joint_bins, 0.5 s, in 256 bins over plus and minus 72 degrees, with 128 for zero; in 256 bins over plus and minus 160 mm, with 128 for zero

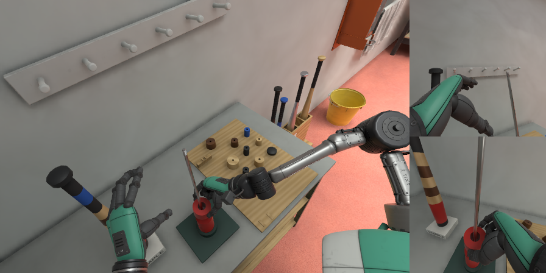R joints 140 35 -110 115 -108 44 -75, 537 57 193, 6 55 -83, 100 2 8, 33, tips 15 14 124, 15 78 125, 6 45 63, -10 43 56, -22 42 51. L joints 80 75 -31 124 70 -30 60, 541 162 412, 55 -71 -44, -66 -5 -75, 96, tips 15 12 123, 21 -106 124, 4 -106 125, -13 -107 122, -28 -104 102. Torso joints 143. Base. Camera 265 175 839, 57 -35 -75, -63 -77 -11

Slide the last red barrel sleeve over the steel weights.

126 127 129 124 139 128 121 47 128 128 128 128 128 128 128 128 128 128 128 128 128 128 128 128 128 128 128 128 128 128 255 128 128 128 128 128 128 128 128 128 128 128 128 128 128 128 128 128 128 128
